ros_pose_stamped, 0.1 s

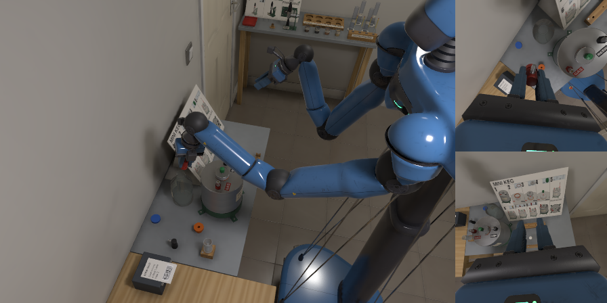R 509 -364 461, 71 4 -71, 5 -100 -1, 24. L 698 57 379, 25 -7 -97, -86 -48 -19, 22. Base. Camera 375 863 1355, 14 -67 -73, -97 -23 2
right_pose: {position: {x: 0.5088, y: -0.3638, z: 0.4613}, orientation: {x: -0.924, y: -0.020, z: -0.382, w: 0.013}}
right_gripper: {position: 0.0237}
left_pose: {position: {x: 0.6980, y: 0.0573, z: 0.3792}, orientation: {x: -0.851, y: 0.508, z: -0.127, w: 0.034}}
left_gripper: {position: 0.0220}
base: {forward: 0.0000, left: 0.0000, turn_left: 0.000}

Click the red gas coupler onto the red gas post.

right_pose: {position: {x: 0.5087, y: -0.3638, z: 0.4616}, orientation: {x: -0.924, y: -0.020, z: -0.382, w: 0.013}}
left_pose: {position: {x: 0.6779, y: 0.0442, z: 0.3733}, orientation: {x: -0.738, y: 0.644, z: -0.182, w: 0.079}}
left_gripper: {position: 0.0000}
base: {forward: 0.0000, left: 0.0001, turn_left: 0.000}
